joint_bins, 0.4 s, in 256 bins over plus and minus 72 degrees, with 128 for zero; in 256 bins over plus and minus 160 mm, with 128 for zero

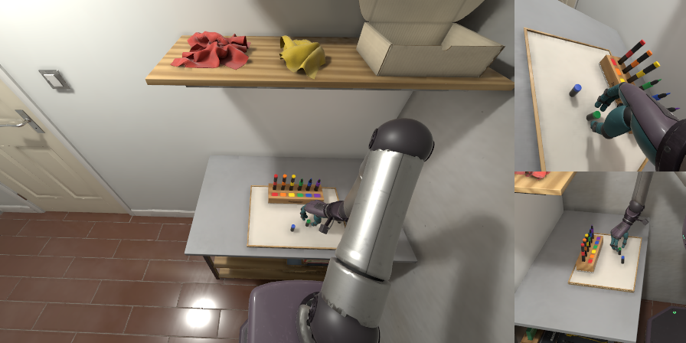R joints 22 54 -3 115 -84 -37 20, 450 -57 54, -1 0 -100, 71 71 0, 27, tips 14 26 125, 23 68 125, 6 68 125, -10 40 66, -22 39 60. Torso joints 785. Base. Camera 21 155 868, 65 2 -76, 3 -100 0

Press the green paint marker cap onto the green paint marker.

128 130 128 127 129 128 126 40 128 134 128 128 124 128 128 123 128 128 128 128 129 128 128 128 128 128 128
